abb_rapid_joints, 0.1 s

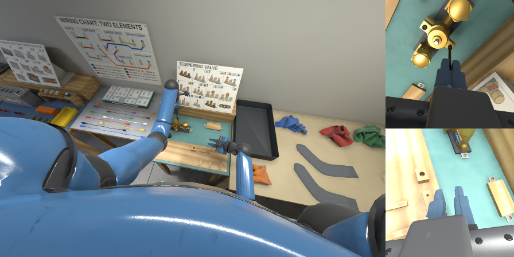R joints -5 -11 108 44 -70 -89, 443 -40 130, 36 69 -63, 93 -17 34, 18. L joints 1 30 75 0 -105 117, 611 227 166, 0 0 -100, 88 48 0, 4. Torso joints 758. Base. Head 11 60. Camera 96 12 882, 49 9 -87, 19 -98 0
T_ROB_R: MoveAbsJ [-4.7,-11.5,107.6,44.1,-70.1,-89.5], vmax, fine, tool0;
T_ROB_R: g_MoveTo 17.7;
T_ROB_L: MoveAbsJ [1.2,30.2,74.8,-0.2,-105.0,117.1], vmax, fine, tool0;
T_ROB_L: g_MoveTo 4.1;
Set_torso [758.2];
Set_base [0.0,0.0,0.0];
Set_head [10.8,60.2];

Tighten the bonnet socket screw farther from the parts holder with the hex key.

T_ROB_L: MoveAbsJ [1.2,30.1,74.2,-0.2,-104.2,117.1], vmax, fine, tool0;
T_ROB_L: g_MoveTo 0.5;
Set_base [-0.1,0.0,0.0];
Set_head [10.7,60.2];
